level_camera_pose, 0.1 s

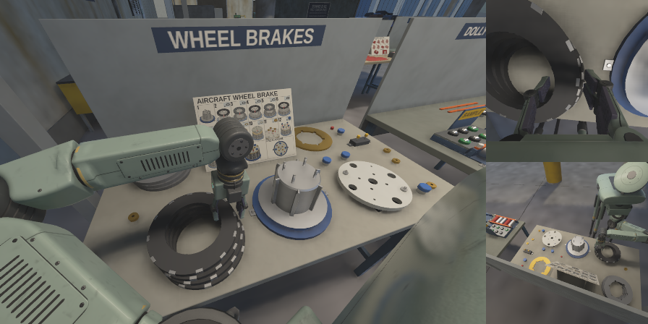R -43 435 293, -9 100 -2, 94 9 32, 60. Base. Head -34 40. Camera 507, 0 64 77, 100 0 0
R489609323491600498594509532060 B500500500 E500500

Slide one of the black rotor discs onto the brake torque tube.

R489610323491600498595509531060
